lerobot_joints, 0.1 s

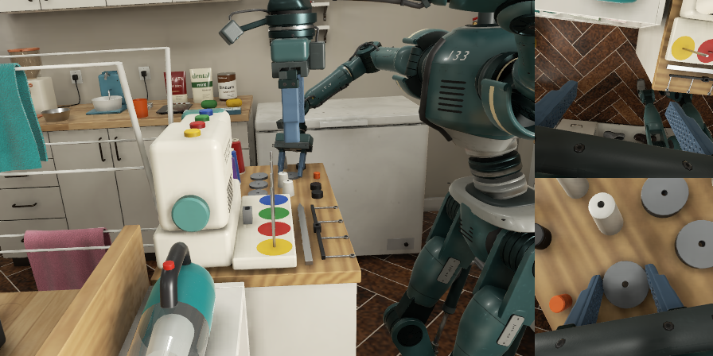R joints 104 86 -131 104 -67 45 -61, 398 -378 15, 23 44 -87, 88 -47 0, 53. L joints 133 43 -121 78 -61 97 -167, 501 306 328, 0 0 -100, -25 -97 0, 110. Torso joints 439. Base. Camera 618 960 480, -10 -94 -33, -99 13 -5
{"right_j1.pos": 104.1, "right_j2.pos": 85.9, "right_j3.pos": -131.0, "right_j4.pos": 103.5, "right_j5.pos": -66.5, "right_j6.pos": 44.8, "right_j7.pos": -60.8, "right_grip.pos": 48, "left_j1.pos": 133.0, "left_j2.pos": 43.1, "left_j3.pos": -121.2, "left_j4.pos": 77.5, "left_j5.pos": -61.0, "left_j6.pos": 97.4, "left_j7.pos": -167.0, "left_grip.pos": 100, "t1.pos": 438.9, "forward.pos": 0.0, "left.pos": 0.0, "turn_left.pos": 0.0}

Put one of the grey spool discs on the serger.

{"right_j1.pos": 103.9, "right_j2.pos": 85.9, "right_j3.pos": -130.7, "right_j4.pos": 103.6, "right_j5.pos": -66.6, "right_j6.pos": 44.9, "right_j7.pos": -60.8, "right_grip.pos": 41, "left_j1.pos": 132.9, "left_j2.pos": 43.1, "left_j3.pos": -121.2, "left_j4.pos": 77.5, "left_j5.pos": -61.0, "left_j6.pos": 97.3, "left_j7.pos": -166.9, "left_grip.pos": 100, "t1.pos": 439.2, "forward.pos": -0.1, "left.pos": -0.1, "turn_left.pos": 0.0}
